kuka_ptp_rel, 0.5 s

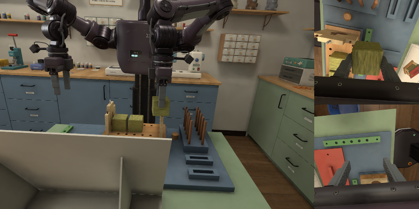R joints 136 50 -132 109 -77 25 52, 460 -275 213, 0 0 -100, -100 0 0, 68. L joints 121 19 -120 87 -73 30 71, 534 100 209, 1 0 -100, 99 10 1, 55. Torso joints 724. Base. Camera 1146 89 409, -94 0 -33, -2 100 5

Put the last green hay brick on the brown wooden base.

R: PTP_REL {A1 -0.15, A2 -0.14, A3 -0.03, A4 -0.24, A5 0.08, A6 0.04, A7 -0.10}
L: PTP_REL {A1 8.58, A2 2.96, A3 2.95, A4 18.35, A5 3.04, A6 2.19, A7 10.35}
L: GRIP(45.5)
